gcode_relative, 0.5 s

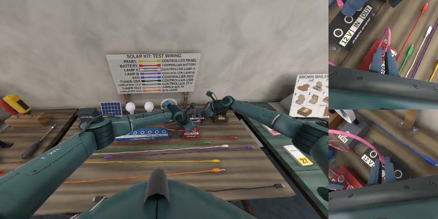R 628 -240 75, 44 56 -70, 78 -63 -1, 8. L 516 -193 69, 23 -60 -77, -94 -35 0, 9. Base. Camera 113 -4 569, 75 -3 -67, -5 -100 0

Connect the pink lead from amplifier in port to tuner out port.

T1 G91 G1 X0.2 Y-0.4 Z-15.1 A0.0 B0.0 C0.0 S0.0
T2 G91 G1 X0.1 Y0.1 Z-13.1 A0.0 B0.0 C0.0 S0.1
